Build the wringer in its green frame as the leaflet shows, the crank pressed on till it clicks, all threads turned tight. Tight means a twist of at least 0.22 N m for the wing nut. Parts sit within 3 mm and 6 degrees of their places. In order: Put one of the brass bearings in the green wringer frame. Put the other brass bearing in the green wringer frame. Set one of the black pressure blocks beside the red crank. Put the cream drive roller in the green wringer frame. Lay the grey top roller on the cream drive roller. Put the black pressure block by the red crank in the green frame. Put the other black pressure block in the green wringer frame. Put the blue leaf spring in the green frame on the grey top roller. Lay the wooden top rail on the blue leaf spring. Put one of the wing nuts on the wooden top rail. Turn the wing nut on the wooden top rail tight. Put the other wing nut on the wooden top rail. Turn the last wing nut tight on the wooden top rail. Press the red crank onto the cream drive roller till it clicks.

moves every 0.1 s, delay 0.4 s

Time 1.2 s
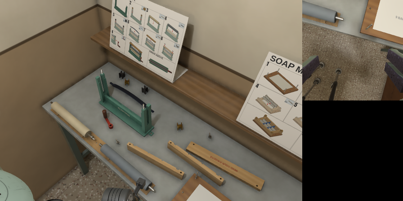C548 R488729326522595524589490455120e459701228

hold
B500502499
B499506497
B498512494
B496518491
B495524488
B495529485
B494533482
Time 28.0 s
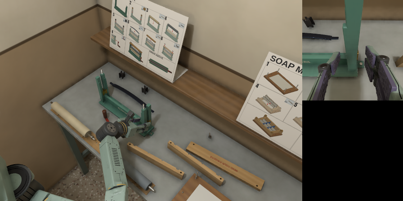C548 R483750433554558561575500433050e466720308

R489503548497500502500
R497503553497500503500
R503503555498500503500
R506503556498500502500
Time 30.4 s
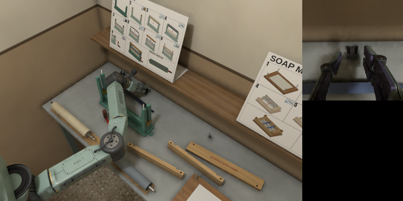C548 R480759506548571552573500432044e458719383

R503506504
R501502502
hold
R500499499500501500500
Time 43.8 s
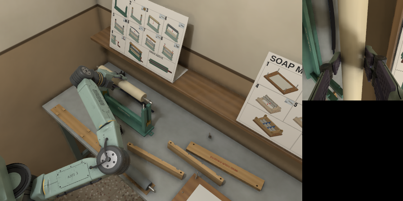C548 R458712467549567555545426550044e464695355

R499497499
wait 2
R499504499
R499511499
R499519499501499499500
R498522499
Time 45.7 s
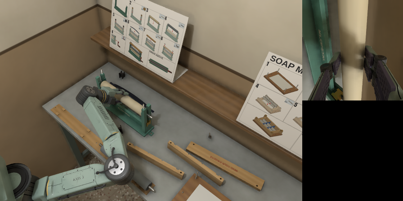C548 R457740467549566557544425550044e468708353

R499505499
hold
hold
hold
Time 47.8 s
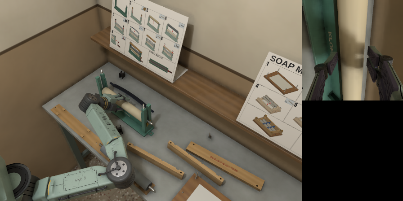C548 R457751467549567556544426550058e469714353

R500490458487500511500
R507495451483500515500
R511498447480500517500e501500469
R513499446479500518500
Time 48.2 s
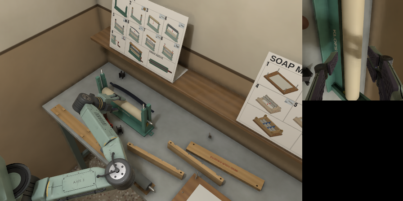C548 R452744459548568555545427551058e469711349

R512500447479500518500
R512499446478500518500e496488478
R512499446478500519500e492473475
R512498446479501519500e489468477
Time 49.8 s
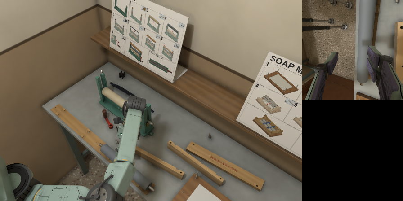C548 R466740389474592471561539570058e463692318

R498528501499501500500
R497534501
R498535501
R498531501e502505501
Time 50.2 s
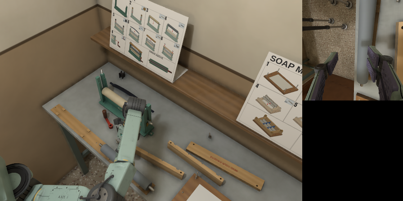C548 R466742389474592471561539569058e463692318

R499528501e499495502
R500525500e500498501
R500520500
R500515500
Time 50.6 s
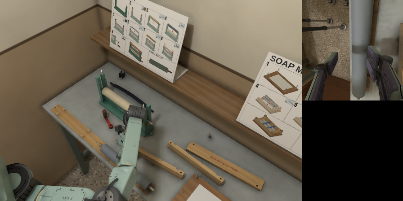C548 R465756389474592470561540568058e465699318

R500508500
hold
hold
hold
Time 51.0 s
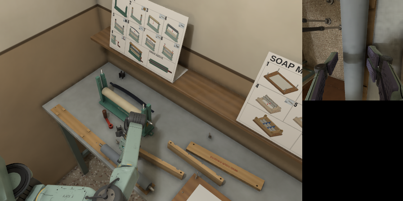C548 R465766389474592470561540568058e465699319

hold
R500500500500500500460
R500500500500500500460
R500500500500500500460
R500500500500500500460
R500500500500500500460
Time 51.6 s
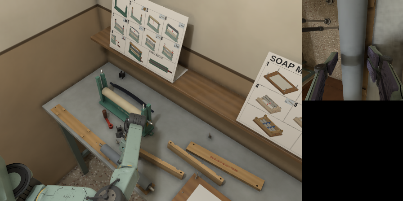C548 R465767389474592470561540569058e466700319

R500500500500500500490
R500500500500500500490
R500500500500500500490
hold
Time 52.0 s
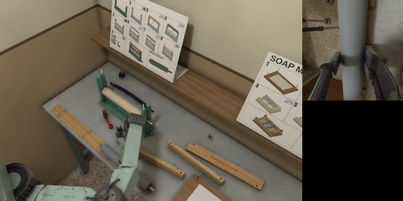C548 R465767389474592470561540569045e466700319

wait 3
R500488500
R500477501
R498467508503500497500
R497463518506500494500
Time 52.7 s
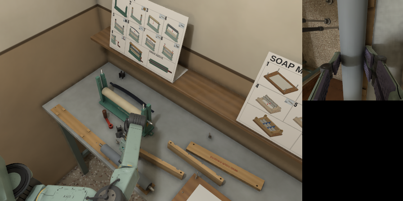C548 R465767389474592470561540569044e466700319

R495465529509500491500
R493470537512500488500
R491473541513500487500e498491511
R491472541514500487500e501498512
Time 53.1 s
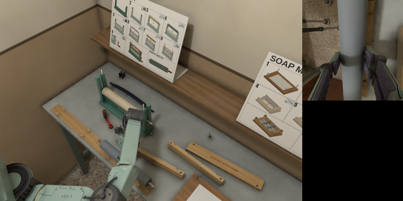C548 R464758391477594473562535570044e465696319

R492472541514500487500e501498513
R492472541514500487500e503501517
R491471542514500487500e502499519
R491472543514500487500e502500521
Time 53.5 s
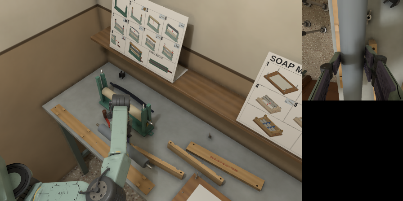C548 R461746407494599490567511574044e463689322

R490470544515500486500e501500525
R490470543515500487500e502503527
R491470542514499487500e501503529
R492471543514499486500e497496528
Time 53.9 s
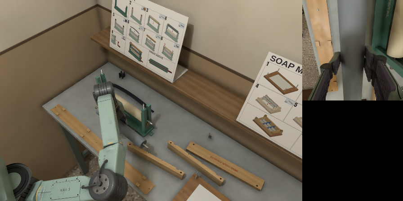C548 R458735425514599511566483573044e464689329

R493471543514499486500e498502530
R496472541514499487500e498503527
R503477538515499489500
R509483533514498490500
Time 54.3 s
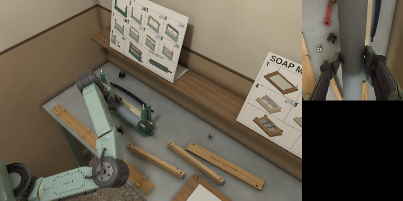C548 R454723444532590530560456567044e464690341

R512490524511498493500
R511495515508498496500
R507497507
R503497502502499498500
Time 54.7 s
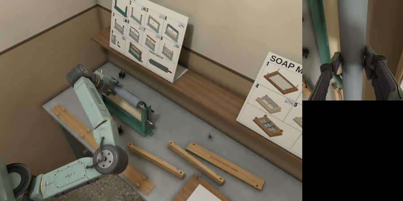C548 R454714461546575547550434556044e463690352

hold
hold
hold
hold
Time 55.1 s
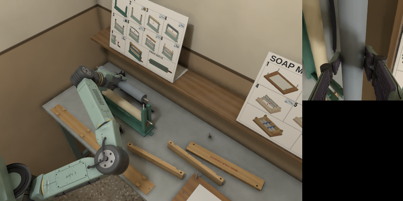C548 R457712467549568555545427551044e464692353

hold
R499497498
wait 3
R499503500
R499510500
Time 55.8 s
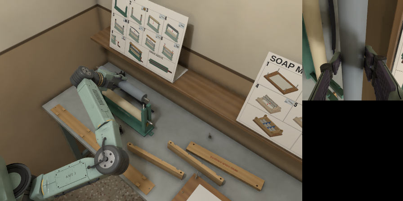C548 R458712467549567556544426550044e464692353

R499518500
R499520499501501500500
R499518499
R499513499
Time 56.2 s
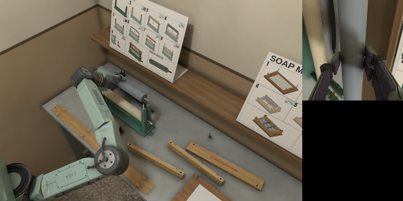C548 R457713467549567556544426550044e464692353

R499511499
R499512499500500499500
R499520499
R500529499
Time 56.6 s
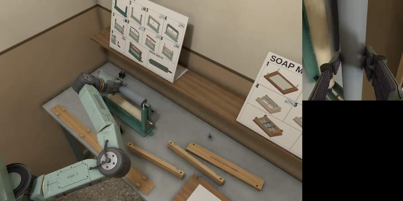C548 R457721467549567556545426549044e465696353

R500524499
R500515499
R500511499
R499510500
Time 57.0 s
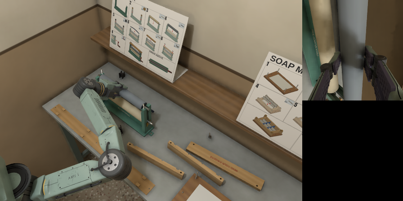C548 R457728467549567556545426550044e466699352

R499505500
hold
R500498499
hold
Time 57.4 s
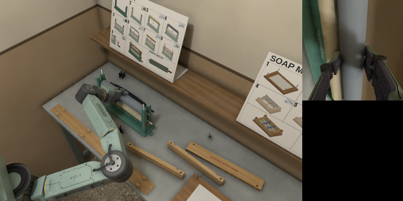C548 R457738467550567555544426550044e467702352

R500499500500500500514
R500499500
hold
hold
hold
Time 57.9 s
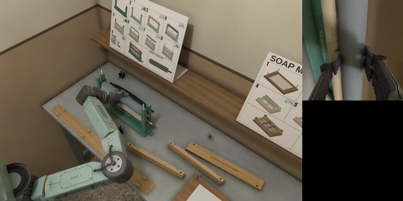C548 R457740467550567555545426550044e467703352

hold
hold
hold
hold
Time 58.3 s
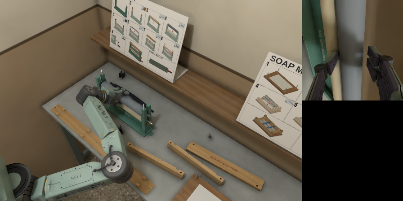C548 R457739467550567556545426550058e467703352

hold
R500501500
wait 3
R496495496
R492489491
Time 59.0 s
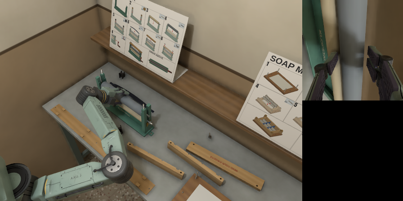C548 R457740467550567555545426550058e467703352

R487482486
R485480481501500502500
R490490472502501512500e506510472
R499504464504503523500
R506515460506503531500
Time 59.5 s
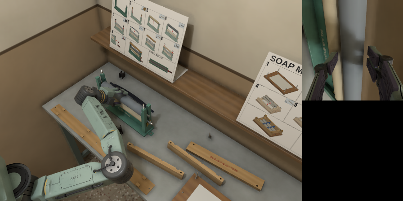C548 R455737465550567555545426550058e467702351

R508519461507503533500
R510521461506503534500
R511521463506503535500
R511522463507504535500
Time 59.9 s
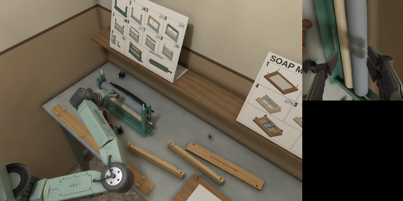C548 R451733454539572557557433546058e469706340

R510521464507503533500
R508516471505502527500
R506511480503502519500
R503507490502501510500
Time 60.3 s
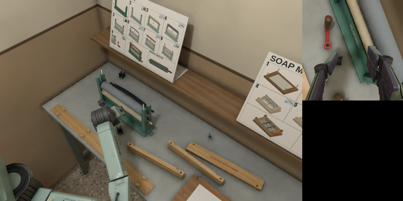C548 R455742437504577564585464538058e468730316

hold
hold
R500500500499500500500
R500501501499500500482
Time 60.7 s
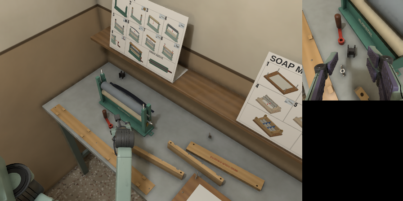C548 R458748425478568570595497532058e460750303

R499506505
R497513511
R495520517499500500500e501511513
R494524520
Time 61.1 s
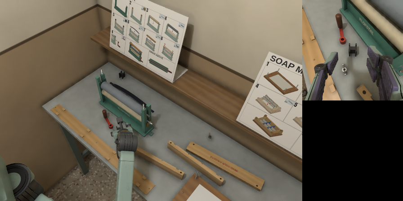C548 R459749424476567571595500532058e459752303

R493524520
R494519517
R496515513
R497511510
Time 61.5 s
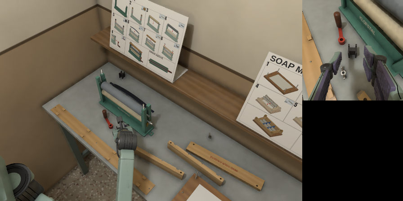C548 R458754428476567570595500532040e459754306

R499506505
hold
hold
hold
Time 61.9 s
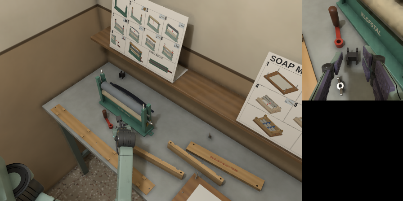C548 R455763436476568570595500532040e460758311

R500499500500500500460
hold
hold
hold
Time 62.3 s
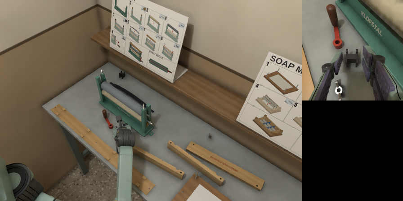C548 R455764437476568570595500532040e460759312

hold
hold
hold
hold
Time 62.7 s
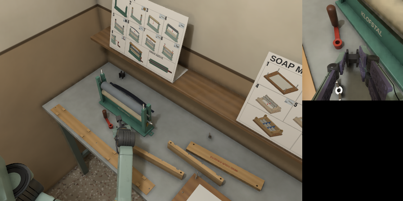C548 R455764437476567570595500532025e460759312

hold
hold
R500488500
R501475500500501500500
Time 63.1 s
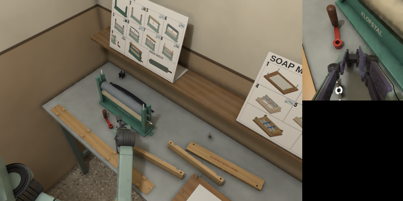C548 R455764437476567570595500532025e460759312

R506465501500507500500
R511462502500513501500
R515460502500517501500
R516459502501519500500
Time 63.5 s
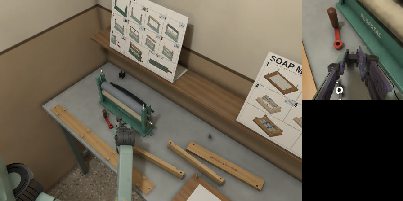C548 R455761437476567570595500532025e460758312

R516461502501519500500
R517461502501520500500
R517462503500519500500
R518462503500519500500
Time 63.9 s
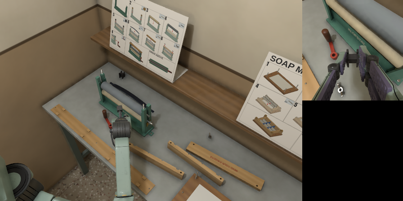C548 R460745437490568573599501513025e464746312

R519463504501519500500
R520463505501519500500
R522465505500519500500
R524466505500519499500
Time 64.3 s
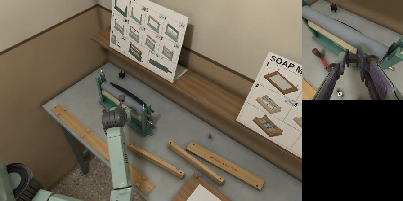C548 R467728439511567573599501484025e467731314

R525472502500519499500e499472516
R526477498500519499500e498476514
R522487495500516499500e497481506
R516495493499511499500
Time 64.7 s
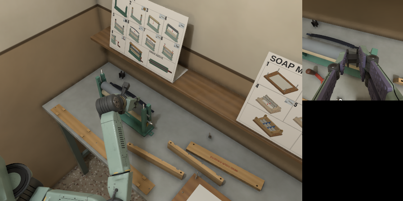C548 R476713440530567567590502457025e469715319

R509499495499506500500
hold
hold
hold
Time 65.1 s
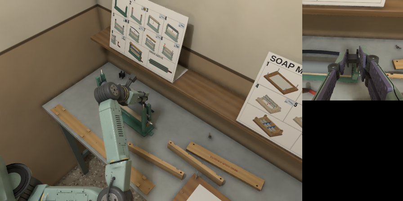C548 R486704440547567557577501436025e468704324

R500507500
R500514500
R500519500
R499521500
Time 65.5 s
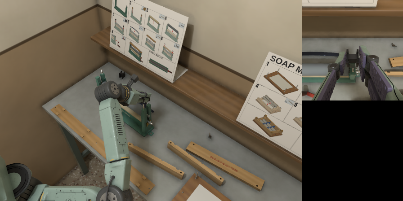C548 R488704439549568555575500434025e467703324

R500518500
R500516500
R500517500
R500522500
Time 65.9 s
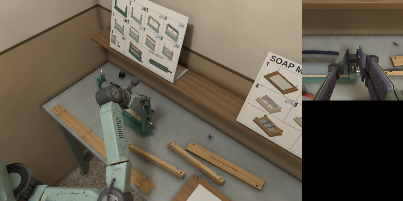C548 R488710439549568555575500434025e468705323

R500526500
R500526500
R499521500
R499514501
